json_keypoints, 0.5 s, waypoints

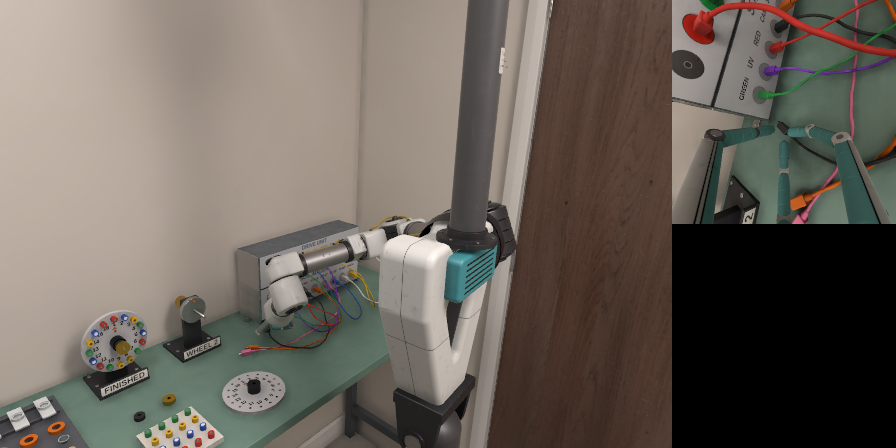R 620 -172 35, 65 -35 -67, -59 32 -74, 20, tips 0 -23 199, 12 7 199, -11 6 199. Base. Camera -272 614 716, 61 -74 -29, -77 -64 2
{"arm": {"points": [541.5, -129.7, 115.4, 631.3, -178.5, 49.6, 607.9, -165.8, 20.2], "thumb": [0.0, -22.5, 199.3], "index": [11.6, 6.6, 199.5], "middle": [-11.0, 6.4, 199.1]}, "base": [0.0, 0.0, 0.000]}

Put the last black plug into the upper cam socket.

{"arm": {"points": [554.6, -136.2, 93.2, 644.2, -185.4, 27.2, 620.9, -172.6, -2.0], "thumb": [0.0, -22.9, 199.9], "index": [11.8, 6.6, 199.4], "middle": [-11.0, 6.5, 199.1]}, "base": [0.3, -0.1, 0.000]}
